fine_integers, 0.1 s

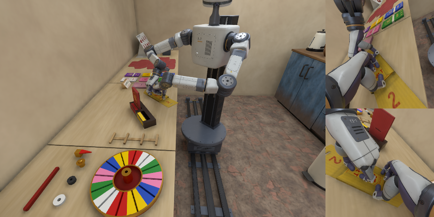R 505 -131 5, 4 21 -98, 100 0 5, 21, tips 17 22 105, 16 74 109, 6 43 74, -10 40 66, -21 39 60. L 493 -59 4, -2 -13 -99, 27 96 -13, 11, tips 17 -29 107, 17 -66 107, 7 -44 75, -10 -40 66, -21 -39 59. Base. Camera 1094 689 525, -53 -65 -54, -76 65 -4
50469,-13094,484,-21267,-21342,-2735,2148,1690,2210,10549,1623,7370,10880,637,4346,7425,-972,3988,6572,-2146,3872,5960,49308,-5930,443,-4217,-31013,2072,1100,1660,-2858,10667,1745,-6565,10730,653,-4350,7465,-1031,-4020,6590,-2123,-3885,5943,0,0,0

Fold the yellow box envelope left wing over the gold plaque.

50572,-13169,-267,-21292,-21230,-2544,2293,1678,2143,10674,1624,7469,10877,629,4341,7465,-975,3995,6561,-2096,3871,5884,49638,-5863,451,-1827,-31267,1924,1672,1712,-2233,11096,1724,-6627,10715,651,-4352,7477,-1045,-4045,6589,-2091,-3878,5946,5,3,2
